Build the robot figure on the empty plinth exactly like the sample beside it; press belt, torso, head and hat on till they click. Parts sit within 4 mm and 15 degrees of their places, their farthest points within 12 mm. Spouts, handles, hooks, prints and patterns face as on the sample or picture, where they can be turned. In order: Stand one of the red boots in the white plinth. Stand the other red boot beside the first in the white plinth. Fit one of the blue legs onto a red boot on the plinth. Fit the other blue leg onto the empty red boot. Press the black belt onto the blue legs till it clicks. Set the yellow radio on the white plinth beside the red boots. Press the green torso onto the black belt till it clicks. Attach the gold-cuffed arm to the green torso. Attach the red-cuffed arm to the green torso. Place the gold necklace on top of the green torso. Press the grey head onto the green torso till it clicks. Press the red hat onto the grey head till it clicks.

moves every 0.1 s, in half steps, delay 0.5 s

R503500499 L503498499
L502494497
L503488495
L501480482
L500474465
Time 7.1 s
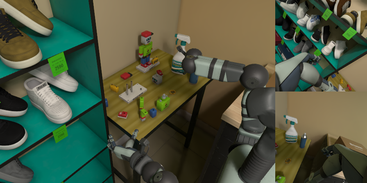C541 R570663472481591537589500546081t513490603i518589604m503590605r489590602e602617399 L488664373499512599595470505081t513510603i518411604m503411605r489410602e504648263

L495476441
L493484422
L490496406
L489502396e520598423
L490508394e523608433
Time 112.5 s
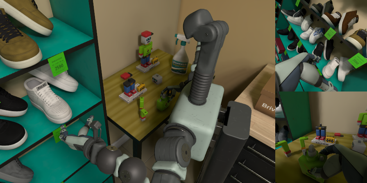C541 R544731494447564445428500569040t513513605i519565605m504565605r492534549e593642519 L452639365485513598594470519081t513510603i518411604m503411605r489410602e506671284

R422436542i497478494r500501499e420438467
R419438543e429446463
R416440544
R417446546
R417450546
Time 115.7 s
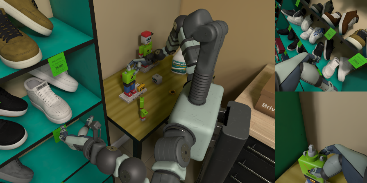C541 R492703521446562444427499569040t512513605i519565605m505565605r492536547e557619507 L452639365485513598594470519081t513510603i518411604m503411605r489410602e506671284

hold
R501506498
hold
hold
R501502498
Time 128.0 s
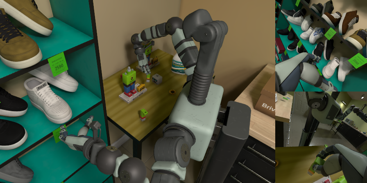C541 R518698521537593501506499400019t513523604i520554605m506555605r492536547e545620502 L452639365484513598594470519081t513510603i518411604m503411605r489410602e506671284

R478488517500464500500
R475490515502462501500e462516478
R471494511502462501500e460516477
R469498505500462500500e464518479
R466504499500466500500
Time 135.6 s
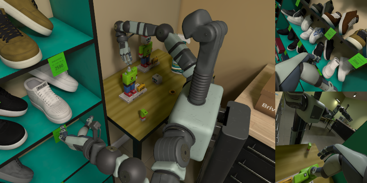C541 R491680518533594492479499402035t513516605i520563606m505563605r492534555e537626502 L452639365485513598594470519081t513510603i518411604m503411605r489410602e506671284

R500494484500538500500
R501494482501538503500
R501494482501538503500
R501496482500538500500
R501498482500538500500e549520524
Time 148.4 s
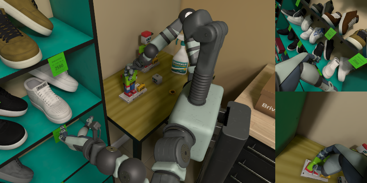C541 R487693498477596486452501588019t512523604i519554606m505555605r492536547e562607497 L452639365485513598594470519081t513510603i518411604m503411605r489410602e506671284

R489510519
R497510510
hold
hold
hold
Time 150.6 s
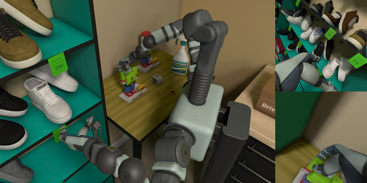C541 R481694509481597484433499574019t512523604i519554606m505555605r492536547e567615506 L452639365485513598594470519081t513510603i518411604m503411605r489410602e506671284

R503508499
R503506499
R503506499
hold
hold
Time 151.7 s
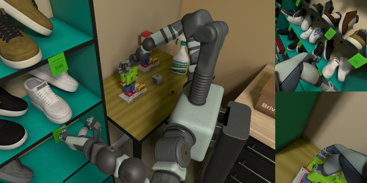C541 R481698510481597485434499575019t513523605i521553606m506554604r492536547e566616507 L452639365485513598594470519081t513510603i518411604m503411605r489410602e506671284

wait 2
Rt502515496m499495498
Rt501507498i499496499m500497499
Rt500499500i500501500m501500500
Rm500501500
Ri500501500m500501500
Rt501500500i500501500m500502500
Rt500499500i500502500m500502500
Rt500496500i500505500m500506501r500500501
Ri500506500m500507501r500499504
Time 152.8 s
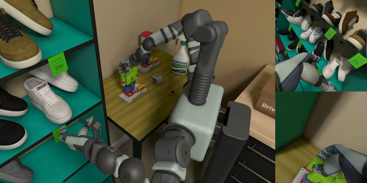C541 R481698510481597485434499575021t513521605i521554606m506555604r492536547e566616507 L452639365485513598594470519081t513510603i518411604m503411605r489410602e506671284

Rt500498500i499504500m500508502
Rm499507502r500499505
Rm499506502r500499504
Rt500501500m499506501r500499504
hold
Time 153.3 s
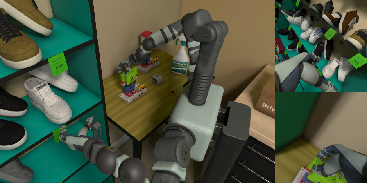C541 R480698510481597485434499575026t513519605i521558606m506557604r492536548e566616507 L452639365485513598594470519081t513510603i518411604m503411605r489410602e506671284

Rm500505501
hold
R503498502m501503501
R506494501m501499500
R509482505m500495500
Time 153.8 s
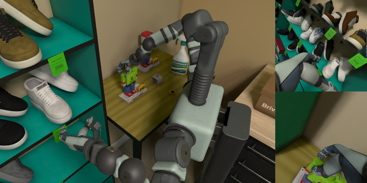C541 R480697509481597485434499575031t513518605i520561606m505563605r492534554e566616507 L452639365485513598594470519081t513510603i518411604m503411605r489410602e506671284

R511466509
R511458513500500500500m500496500
R509456517
R503466518
R501478514
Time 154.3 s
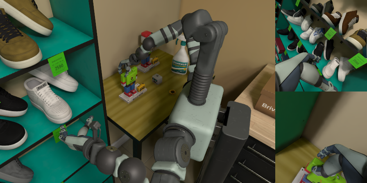C541 R481697510481597484434499575032t513518605i520561606m506565606r492534555e567616507 L452639365485513598594470519081t513510603i518411604m503411605r489410602e506671284

R502488508
hold
hold
hold
Rt500499500i500502500m500499499
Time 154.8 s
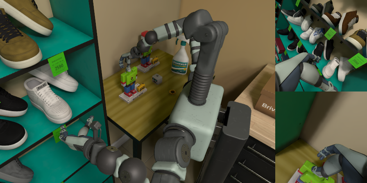C541 R482687514481597484434499575030t513518605i520561606m505561606r492534555e572614505 L452639365485513598594470519081t513510603i518411604m503411605r489410602e506671284

Rt500492501i499509501m499492496
Rt500482501i496519501m499481480
Rt500475499i496524499m500477464
Rt500478498i495519497m500486464
Ri496511497m500495480
Ri497504498m501500491
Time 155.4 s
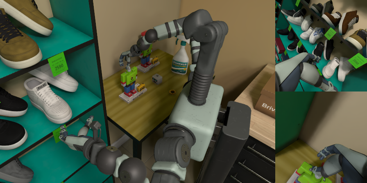C541 R482687514481597484434499575032t513517605i520563606m505559605r492534555e572614505 L452639365485513598594470519081t513510603i518411604m503411605r489410602e506671284

Rm500499496
hold
Rt500505501i500499500m500500498
R504494505t500509501i500496500
R506490510499502502500t500512501i500494500
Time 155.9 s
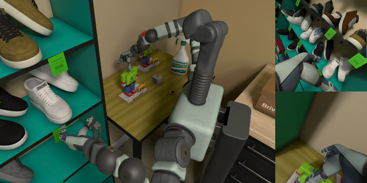C541 R482687514481597484433499575060t513490603i514588604m505537566r492534555e572614505 L452639365485513598594470519081t513510603i518411604m503411605r489410602e506671284

R512480523496506502500t500506500i500493499
R520472537496508502500t500505500i500493499
R541476549497512505500t500504500i500499499
R560486559495516509500i500498500
R571504553492518509500t500506500i500494500e578572541
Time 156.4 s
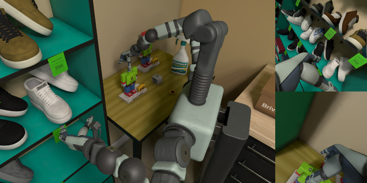C541 R482686515481597484434499575048t513498604i513580606m505537562r492534555e573614505 L452639365485513598594470519081t513510603i518411604m503411605r489410602e506671284

R573520541493516508500t499500500i500499500e576624561
R576534533495516509500t499500500e567662560
R581542532495518509500t500499500
R581548524495518509500
R565540513496514507500
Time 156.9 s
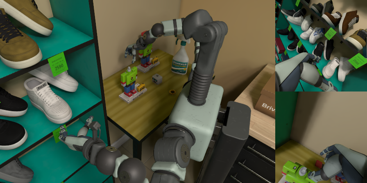C541 R493682528473595482443499582038t513505604i513573605m505537562r492534555e587621510 L452639365485512598594470519081t513510603i518411604m503411605r489410602e506671284

R544528505497510505500e521572492
R531522502498508503500e526534487
R531522502499508502500e527528486
R533520503500508504500e529532482
R544532505499510506500e540550472
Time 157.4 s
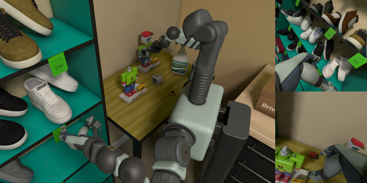C541 R512692535463591482456500590038t513505604i513574605m505537562r492534555e601664519 L452639365485513598594470519081t513510603i518411604m503411605r489410602e506671284

R565552504497514510500e560568449
R581566504496520511500e580574427
R589572499495522513500e590562407
R585570494496520514500e586548393
R582570490497520512500e572554382
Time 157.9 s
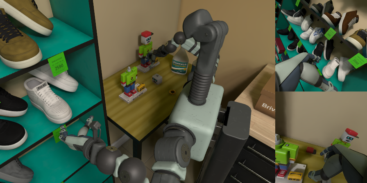C541 R521699537459590484463500593038t513505604i513574605m505537562r492534555e609675514 L452639365485513598594470519081t513510603i518411604m503411605r489410602e506671284

R572564489498518511500e550552388
R556554487499516509500e534542404
R545546487499512509500e530516418
R539542486498510508500e544458438
R542546480498512508500e559394456
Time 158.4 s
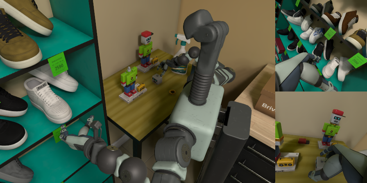C541 R543717537446584490481500598038t513505604i513574605m505537562r492534555e631691490 L452639365485513598594470519081t513510603i518411604m503411605r489410602e506671284

R547552472499514509500e548378470
R547550467500512507500e529406478
R538542467501510505500e515438486
R525532469e507462492
R514520476501502503500e503480495
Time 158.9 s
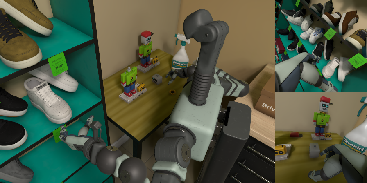C541 R557731532439579496495501600038t513505604i513574605m505537562r492534555e643686470 L452639365485513598594470519081t513510603i518411604m503411605r489410602e506671284

R508510486e502490497
hold
hold
hold
hold
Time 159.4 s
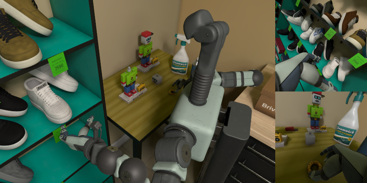C541 R564740525437577500500500600038t513505604i513574605m505537562r492534555e647670467 L452639365485513598594470519081t513510603i518411604m503411605r489410602e506671284

R500500500
hold
R497504501
R495508501e496500514
R493514500e494500522
R493520500e493504524
R493518500e492508521
R495512501e494502518
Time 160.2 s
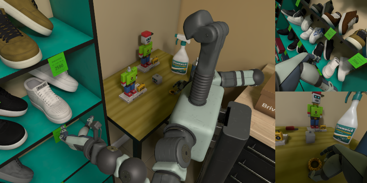C541 R565740524436577500500500600038t513505604i513574605m505537562r492534555e647670467 L452639365485513598594470519081t513510603i518411604m503411605r489410602e506671284

R497506501e495500513
Re497502505
hold
hold
hold
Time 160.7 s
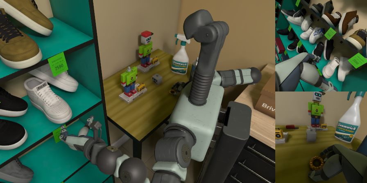C541 R563744525436577500500500600038t513505604i513574605m505537562r492534555e646670472 L452639365485513598594470519081t513510603i518411604m503411605r489410602e506671284

Rt499499500
R500502500
Rt498499500
hold
Ri499500500
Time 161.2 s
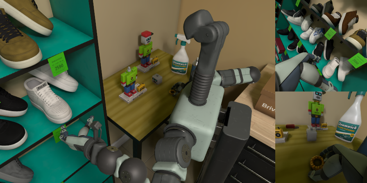C541 R563745525436577500500500600038t513505604i513574605m505537562r492534555e645670472 L452639365485513598594470519081t513510603i518411604m503411605r489410602e506671284

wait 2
Rt499502500i500497500
Rt499504500i500495500
hold
Rt499504500i500495500
R499502502t499504500i500495500
Rt499504500i500495500
Rt499504500i500495500
Rt499504500i499495500
Rt499504500i499495500
Rt499505500i500495500
Rt499503500i500496500
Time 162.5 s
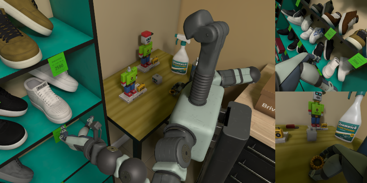C541 R563745525436577500500500600031t513508605i513568605m505537562r492534555e645670473 L452639365485513598594470519081t513510603i518411604m503411605r489410602e506671284

Rt500507499i501492499m500500498r500500499
Rt500512499i501488498m500500497r500500497
hold
Rt500513499i501487498m500500497
Rt500513498r500500498
Rm500500497r500500498
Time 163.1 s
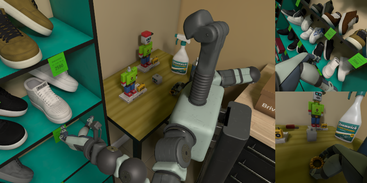C541 R563745525436577500500500600027t513511605i513564606m505537561r492534555e645670473 L452639365485513598594470519081t513510603i518411604m503411605r489410602e506671284

hold
Rm500500497r500500498
R500500500
R500492500e498482511
R499476502t500510499i501489498m500501498r500501498e495464520
R495458501t500506500i500492499e494440526
R488440505500496500500t500505500i500494499m500501500r500501499e490430524
R474424508499492502500m500500501r500501501e490430517
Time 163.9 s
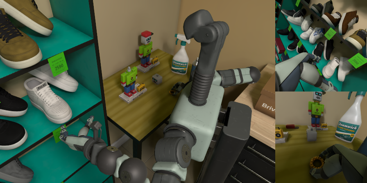C541 R563745525436577500500500600026t513512605i513564605m505537555r492534550e645670473 L452639365485513598594470519081t513510603i518411604m503411605r489410602e506671284

R461416512499488502500m500499502
R444414516499482502500
R432418518497478501500
R423424520498478499500t501507499m500500501r500500501
R419426519500478500500
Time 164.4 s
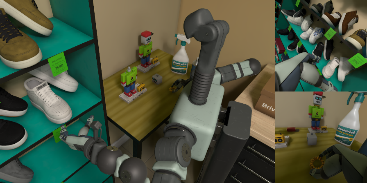C541 R560732526436577498498500600028t513511605i512564605m505538554r492535548e643655478 L452639365485513598594470519081t513510603i518411604m503411605r489410602e506671284

R414430516500478500500
R411432510500478500500
R409434504501480498500
R409436500501482498500
R410438496501484498500
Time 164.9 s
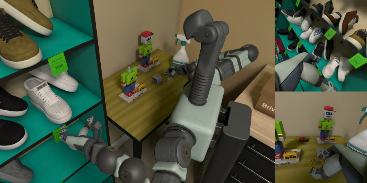C541 R542711530438577485479502598027t513511605i512564605m505537556r492535550e636644488 L452639365484513598594470519081t513510603i518411604m503411605r489410602e506671284

R409438488501486498500
R411438482502488501500e410564574
R413444474503490502500e397570569
R415450466503490502500e387556559
R428472465502492501500e403530538 Le498500499
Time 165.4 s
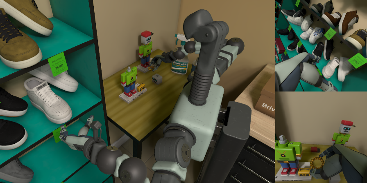C541 R518695530443578474462503592027t513511604i512564605m505537556r492535550e622647505 L452639365484513598594470519081t513510603i518411604m503411605r489410602e506671284

R444496465501496503500e433514519
R463512471501498503500e464506509
R484522484t499506499e487504502
R497518494e501500498 Le500498500
hold
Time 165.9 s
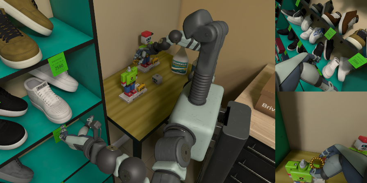C541 R497682524444577470454501589027t513511604i512564605m505537556r492535550e596661521 L452639365484513598594470519081t513510603i518411604m503411605r489410602e506671284

hold
hold
hold
hold
hold
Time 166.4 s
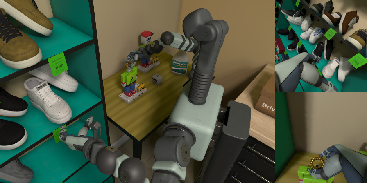C541 R490686519444577469453501588027t512511604i512564605m505537556r492535550e592661522 L452639365484513598594470519081t513510603i518411604m503411605r489410602e506671284

hold
R504498498
hold
R503498499
hold
Rt501506500
R503502499501500503500
R503504499501500505500
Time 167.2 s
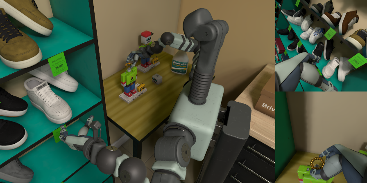C541 R490686519444577469453501588027t512511604i512564605m505537556r492535550e592661522 L452639365485513598594470519081t513510603i518411604m503411605r489410602e506671284

R503508499
R503510499
R503510499
R503510499
R501510498
R501510498
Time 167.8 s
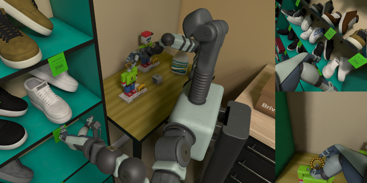C541 R490687519442576470453499588027t513511604i512564605m505537556r492535550e594661522 L452639365485513598594470519081t513510603i518411604m503411605r489410602e506671284

R503510499
R503510499
R503510499
R503510499
R501510498
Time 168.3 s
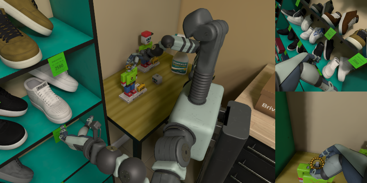C541 R490690519442576470453499588027t513511604i512564605m505537556r492535550e594661521 L452639365485513598594470519081t513510603i518411604m503411605r489410602e506671284

R501510498
R501508498
R503506499
R503504499
hold
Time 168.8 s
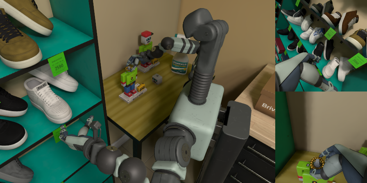C541 R490693519442576470453499588027t513511604i512564605m505537556r492535550e595661521 L452639365485513598594470519081t513510603i518411604m503411605r489410602e506671284

hold
Rt501505500i501495500
Rt500502500i500498500
Rt500499500i500501500
hold
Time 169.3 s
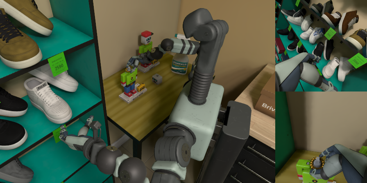C541 R490694519442576470453499588027t513511604i512564605m505537556r492535550e596662521 L452639365485513598594470519081t513510603i518411604m503411605r489410602e506671284

Rt500499500i500501500
Rt500499500i500501500
Rt500497500i500503500
Rt500496500i500504500
Ri500505500m500500502r500499502
Rt499499500m500500504r500499503
Rt500501500m500500505r500499504
Rr500499503
Rt500501500m500500503r500499502
Rr500500502
hold
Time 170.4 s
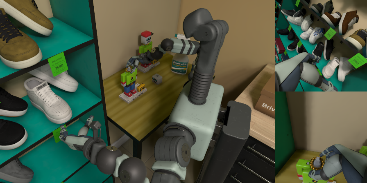C541 R490695519442576470453499588035t513506604i512570605m505537557r492535551e596662521 L452639365485513598594470519081t513510603i518411604m503411605r489410602e506671284

R503498499
R506494501
R510488503
R517478507
R522470510
R521474508
R514482504
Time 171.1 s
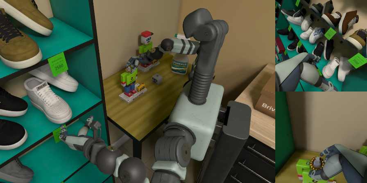C541 R490694520442576470453499588035t513507604i512571605m505537562r492534556e596661521 L452639365485513598594470519081t513510603i518411604m503411605r489410602e506671284

R508490502
hold
hold
hold
hold
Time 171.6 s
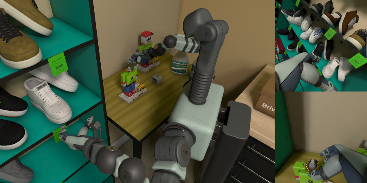C541 R494689522442576470453499588035t513507604i512571605m505537562r492534556e600660520 L452639365485513598594470519081t513510603i518411604m503411605r489410602e506671284

Rt500499500i501502500m500500502
Rt500494501i503508501m499503517
Rt500487500i505511500m499518534
Rt500485499i505515499m500540540
Rt500488498i504510498m501549526
Ri503507499m501533510
Rm501520500
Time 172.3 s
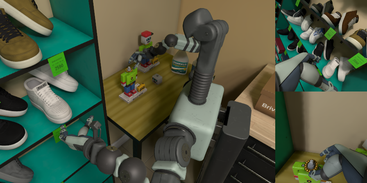C541 R494688522442576470453499588035t513507604i513572606m505537564r492534556e600660520 L452639365485513598594470519081t513510603i518411604m503411605r489410602e506671284

hold
Rt500501500i501499500m500499499
R504492500t500504501i501497501m500492500
R510484503t500508501i500494500m500488500
R524474510t500508501i500492500m500495500
